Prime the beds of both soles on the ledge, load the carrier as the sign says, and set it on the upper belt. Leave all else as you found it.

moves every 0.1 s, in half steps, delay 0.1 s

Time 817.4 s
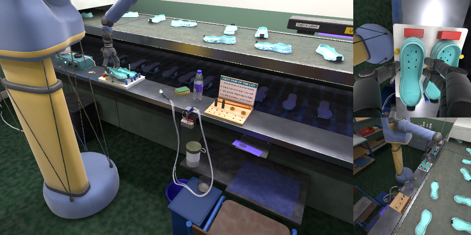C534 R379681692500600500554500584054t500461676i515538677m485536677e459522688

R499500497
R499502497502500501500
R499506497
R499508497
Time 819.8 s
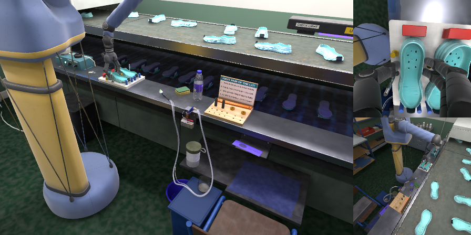C534 R379689692499600501554500584053t500461676i515538677m485536677e458528688

Rt500504500i500496500m500497500
Rt500501500i500499500m500499500
Rt500499500i500501500m500501500
Rt500497500i500503500m500503500
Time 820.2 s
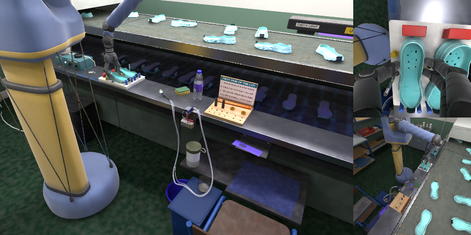C534 R379689692499600501554500584054t500460677i515538678m485536677e458528688

Rt500496500i500504500m500504500
Rt500493500i500508500m500509500
Rt500493500i500508500m500509500
Rt500496500
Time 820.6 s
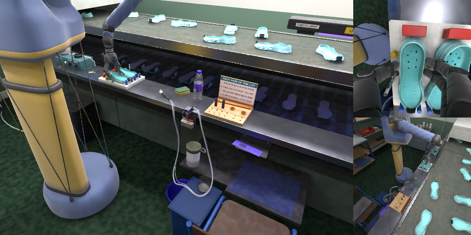C534 R379689692499600501554500584063t500455676i515542678m485540677e458529688

Rt500498500i500505501m500506501
Ri500505501m500506501
R499496502i500505501m500507501
R499488502i500505500m500507501
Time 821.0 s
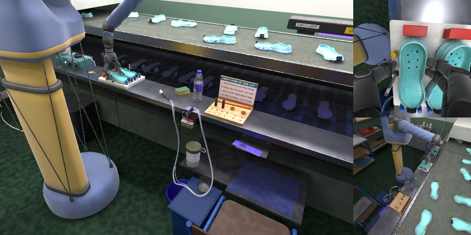C534 R379689691499600501554500584071t500451676i515546678m485544678e458529688

R499476502i500505500
R498466499i500502500m500503500
R498466499i500498500m500498500
R498474499
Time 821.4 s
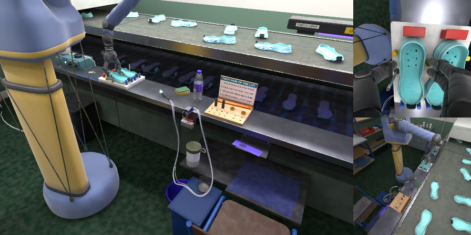C534 R379685692499600501554500584077t500451676i515550678m485551679e459525687

R496486498m500497500
hold
Ri500499500
R498498499
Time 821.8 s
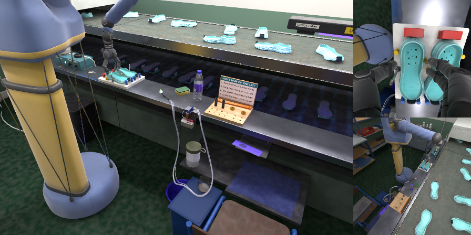C534 R379682692499600501554500584075t500451676i515548678m485548679e459523687

hold
R498492499t500508500i500493500m500492500
R498478499t500512500i500488500m500488500
R506460494500502500500t500512500i500488500m500488500
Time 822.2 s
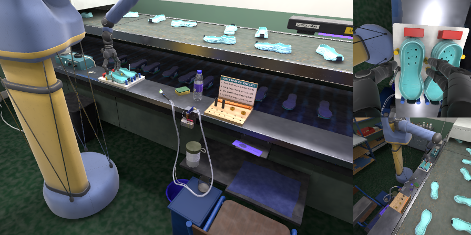C534 R379682692499600501554500584071t500453677i515547678m485546679e459523687

R521440486500508500500t500512500i500488500m500487500e553482461
R548440469501518498500t500512500i500488500m500487500e583486438
R586462451499530497500t500507500i500492500m500493500e602492417
R609486436498540499500t500503499i500497499m500496499e612492399
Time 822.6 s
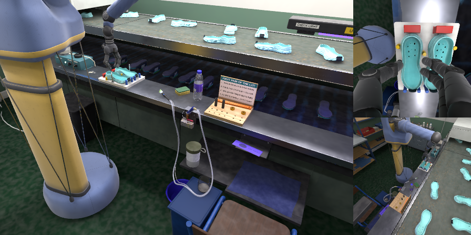C534 R384671689500600501560499580040t500469677i515532678m485530679e469518680

R618496434500544500500t500502500i500497500m500496500
R618498434501544498500i500498500m500498500
R616496433499542497500t500504499i500496499m500496499
R616498433499542497500t500502500i500498500m500498500e589490364
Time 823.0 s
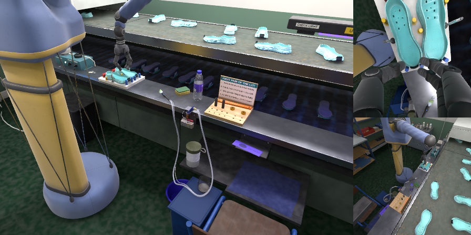C534 R408670675500600501581499559031t500473676i515527678m485525678e492517657

R616498433498542499500m500497500e583486356
R617496436498542499500i500499501m500500501e577486349
R617498436499542497500t500502500i500499500m500498500e565490342
R616498433499542497500t500501500m500501500e556492342
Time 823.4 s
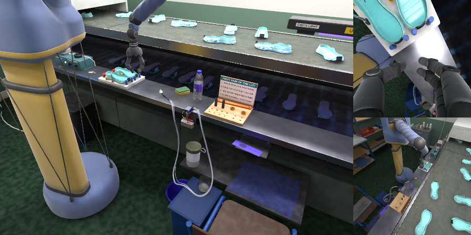C534 R433670661501600500595499532027t500475676i515525678m485523678e509514627

R615498430499542497500i500499500e546496336
R610498428499542497500t500499500e537504331
R604494425501542498500e523498331
R595498417499542497500
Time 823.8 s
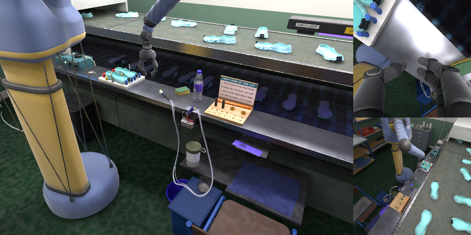C534 R458670646501600500600499501025t500476676i515524678m485523678e519513591

R584500411499540497500
R575500411499536497500
R574500415499536497500
R573500419499536497500
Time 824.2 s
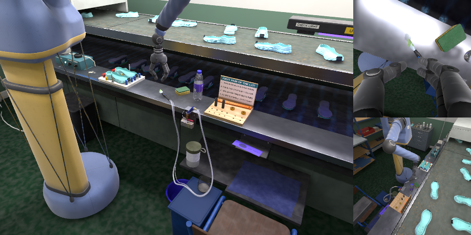C534 R477670628501600499596498472026t500475676i515523678m485524678e519516556

R580500416499536497500
R590498410498540499500
R600498408498542499500
R604500413499542497500
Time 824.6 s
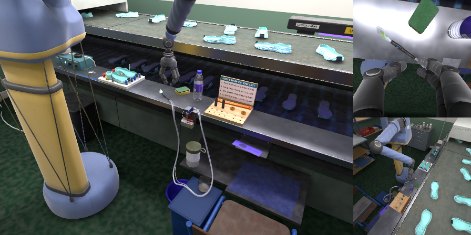C534 R495670610501600498585498447026t500475676i515523678m485524678e512521524

R607500419497542496500e462512418
R611500426496542498500e470510438
R612500428498542499500e475510454
R613500429499542497500e479508464
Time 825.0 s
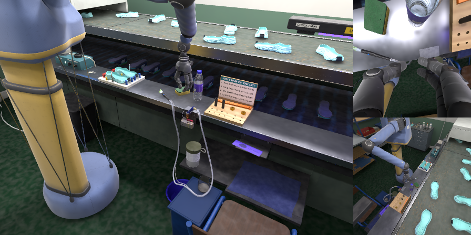C534 R517671591501600497564497423026t500475676i515523678m485524678e503525505

R614498432497542496500e489508483
R618498437497542496500e500504500
R623498458498544499500e515500526
R629500484498544499500e535496562
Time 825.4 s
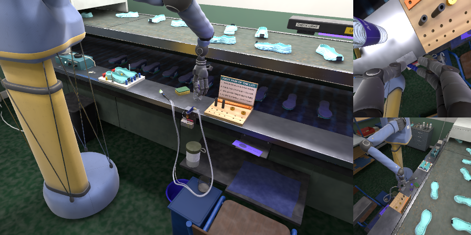C534 R542671576500600496537497407026t500475676i515523678m485524678e499526499

R629502510497540496500e552490597
R618506525497538496500e556478615
R598508528499532497500e555470621
R570514522499522497500
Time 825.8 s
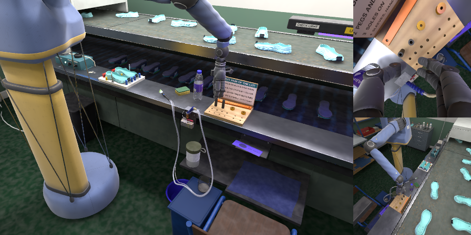C534 R569673575498600496507496400026t500475676i515523678m485524678e508524514

R542518514499514497500
R519518508
R504514502499502497500
R496506498
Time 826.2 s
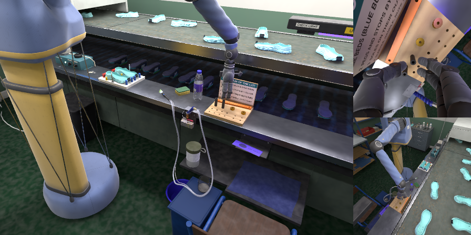C534 R580677579498600495495495400026t500475676i515523678m485524678e514520530

hold
hold
hold
hold
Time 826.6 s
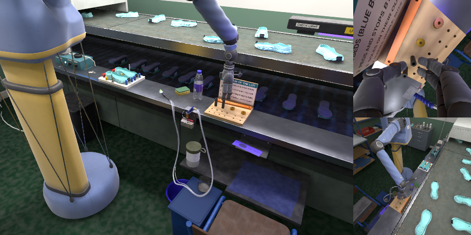C534 R580679579498600495495495400026t500475676i515523678m485524678e514520532

hold
hold
R496494498
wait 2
R492502498
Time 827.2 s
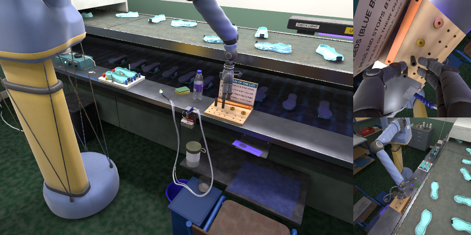C534 R580679579499600495495495400026t500475676i515523678m485524678e514520531

R489512499
R489522499
R492528498503500499500
R495522497e508504536
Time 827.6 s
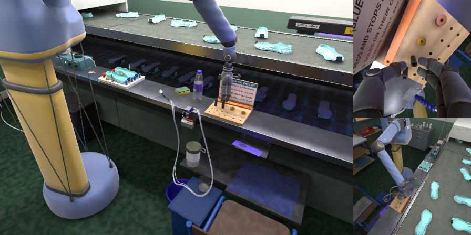C534 R579683579499600495495495400026t500475676i515523678m485524678e515520534

R496512498e506504531
R496502500500500500500e505504525
hold
hold
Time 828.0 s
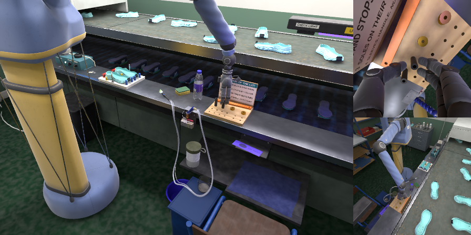C534 R579686579499600496495496400026t500475676i515523678m485524678e516520537

hold
R496496498
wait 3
Rt500504501i500495500m500494500
hold
Rt500505500i500495500m500494500
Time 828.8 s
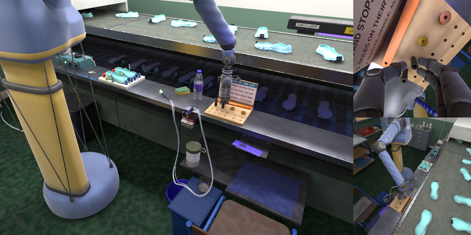C534 R579686579499600496495496400022t500477677i515521678m485521678e516521537

Rt500506500i500495500m500494500
Rt500506500i500495500m500494500
Rt500505500i500495500m500494500
Rt500506500i500495500m500494500
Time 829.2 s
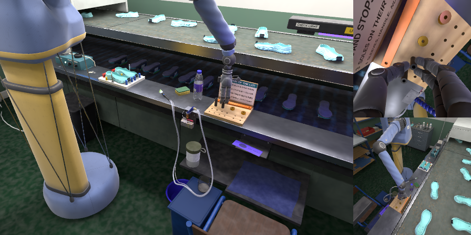C534 R579686579499600496495496400009t500483677i515516678m485514679e516521537

Rt500501500i500499500m500494500
Rt500502499i500498499m500498499
Rt500505498i500495498m500497498
Rt500506497
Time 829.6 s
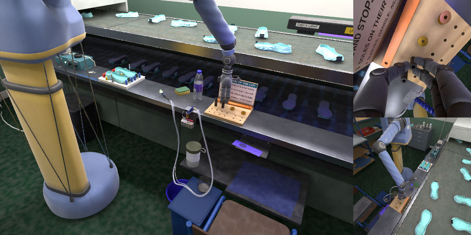C534 R579686579499600496495496400006t500484677i515514678m485511679e516521537

Rt500507497m500496498
R496488498
R496476498i500495498
R495456497i500494498
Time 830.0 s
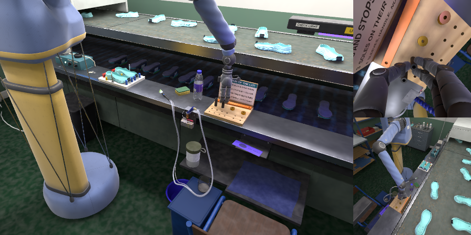C534 R579685579499600496495496400004t500486676i515514678m485510678e515521536

R490428497500502500500e490488463
R464420487500510500500
R423434474500524500500t500506498i500493498m500496499
R389458465500534500500t500507497
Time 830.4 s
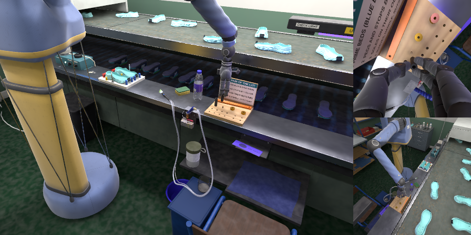C534 R574671577499600496490496401003t500486676i515514678m485510678e511519523

R375474462499536502500e468470426
R369486472501538503500i500493497m500496498e475464445
R351490490500544504500e475474450
R349488514499546502500e475494457
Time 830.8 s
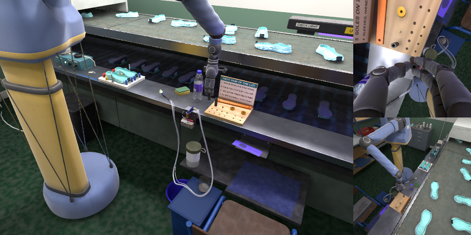C534 R550667571498600496465496406002t500486676i515514678m485509678e503517504

R370490548501540503500e497504494
R382492566501538503500e512504520
R384496571499538502500e517508527
R385494574499538502500e521512536
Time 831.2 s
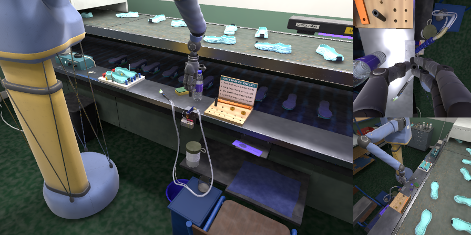C534 R523665582498600497439496421002t500486676i515514678m485509677e500516499

R385494574501538503500e524512547
R390492577501538503500e530508555
R397492585501538503500e538504577
R407492595501538503500e542504595
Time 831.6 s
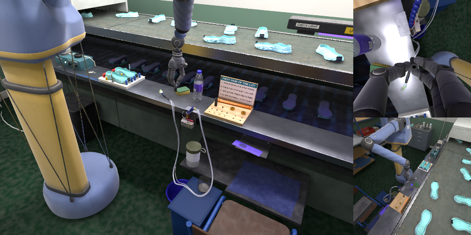C534 R501665598497600498420496440002t500486676i515514678m485509677e505518508

R422492606499538502500i500492497m500498500
R439492617499538502500
R450494621499538502500
R458492623502540501500
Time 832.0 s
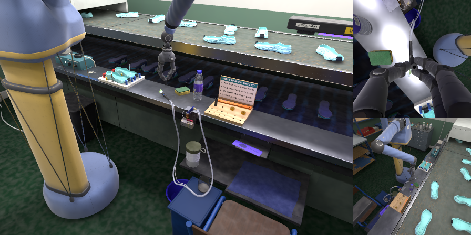C534 R486664622496600499406496465002t500487676i515514678m485509678e515519533

R466490625502540501500
R467492623502538501500e513496635
R465492624500538500500
R456490624500538500500
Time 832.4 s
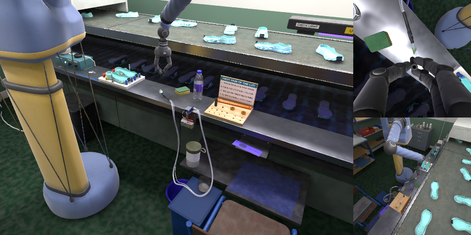C534 R479663649496600500400496493002t500487676i515514678m485509678e520519562

R440492615500540500500
R423492604500540500500e488508623
R410494595503540499500e482506622
R400494587503538499500
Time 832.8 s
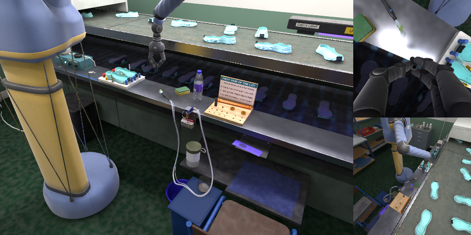C534 R466662673496600501402496522002t500487676i515514678m485509678e519519591

R396494582500538500500
R394492582500538500500
R396494582502538501500e456516615
R395496580502538501500e450516614
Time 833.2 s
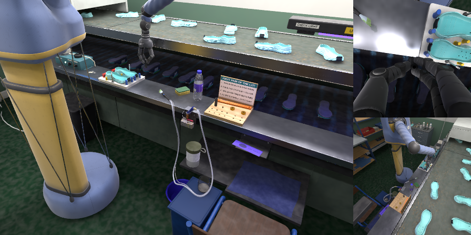C534 R445661691497600502412496548002t500487676i515514678m485509678e512522618

R396494582502538501500e444518611
R399496577500536500500e441524605
R405494574500534500500e442520594
R421496562500528500500e446520578
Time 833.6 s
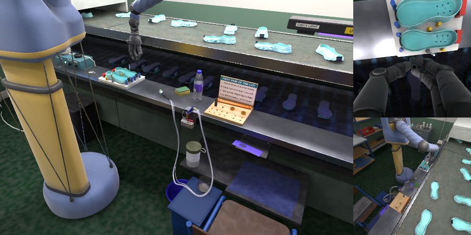C534 R424661709498600503428496570002t500487676i515514678m485509678e501525643

R435500549502522501500e457516559
R456506531502516501500
R476512514
R491512504
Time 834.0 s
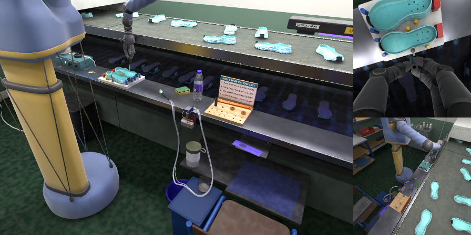C534 R412662719498600503440496580002t500487676i515514678m485509678e491528657

hold
hold
R498496499500502500500
hold
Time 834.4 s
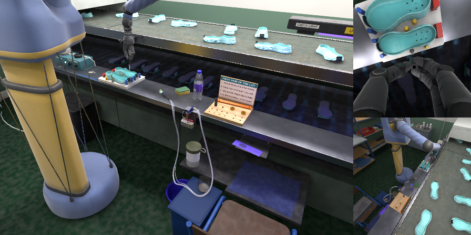C534 R412664719498600504440496580002t500487676i515514678m485509678e490530658

hold
hold
Rt500506498i500491496
hold
hold
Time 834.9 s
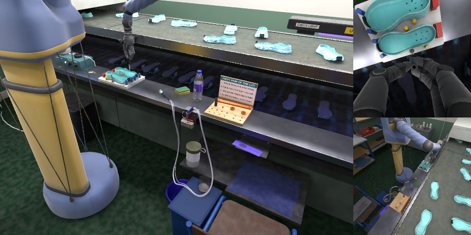C534 R412664719498600504440496580002t500486676i515513678m485509678e490530658

hold
hold
R498500499
hold
hold
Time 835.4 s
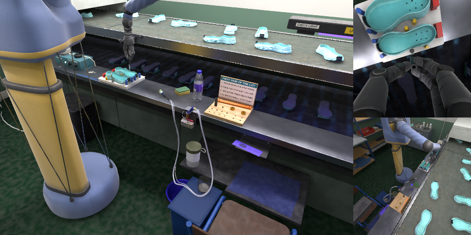C534 R412664719498600504440496580002t500486676i515513678m485509678e490530658

hold
R496496498
R494498494503500499500
R492500493
R491500491503500499500
